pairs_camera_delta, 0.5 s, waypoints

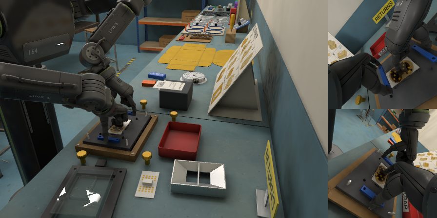R -153 63 779, 2 86 50, 27 -49 83, 57, tips 12 -8 104, 13 87 104, 5 37 62, -9 34 56, -18 33 50. L -132 9 842, 0 88 47, -96 -12 23, 42, tips 9 -3 104, 11 -76 105, 6 -38 53, -8 -36 47, -18 -35 43. Base. Camera 473, -1 -88 -47

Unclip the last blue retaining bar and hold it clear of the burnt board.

R: position x=+0 y=-14 z=-5 rotation rx=-1.7 ry=+6.1 rz=+4.3 grip=-33 thumb thumb_x=+0 thumb_y=+24 thumb_z=+0 index index_x=+0 index_y=-22 index_z=+1 middle middle_x=+0 middle_y=+0 middle_z=+0 ring ring_x=+0 ring_y=+0 ring_z=+0 little little_x=+0 little_y=+0 little_z=+0 | L: position x=+18 y=-43 z=+24 rotation rx=+0.1 ry=+13.5 rz=+7.3 grip=-14 thumb thumb_x=+3 thumb_y=-21 thumb_z=-1 index index_x=+3 index_y=+23 index_z=-1 middle middle_x=+0 middle_y=+0 middle_z=+1 ring ring_x=+0 ring_y=+0 ring_z=+0 little little_x=+0 little_y=+0 little_z=+0 | base forward=+0 left=+0 turn_left=+0.0
